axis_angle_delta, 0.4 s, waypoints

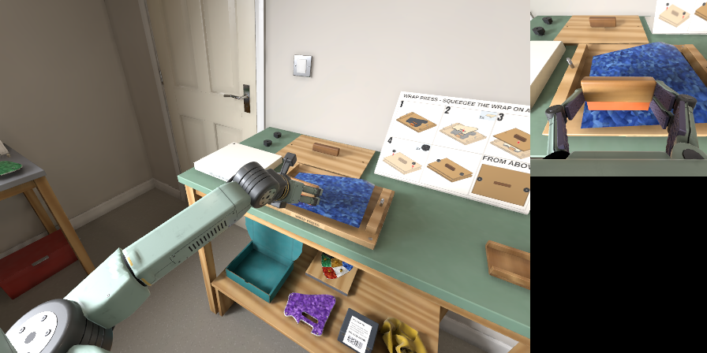R 758 290 65, 85 1 -53, 1 -100 0, 99. Base. Head 34 31. Camera 230 50 457, 71 48 -52, 56 -83 0

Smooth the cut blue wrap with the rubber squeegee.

position: -0.1 0.0 0.0; rotation: 0.16 0.98 -0.10 0.9; gripper: 8.9
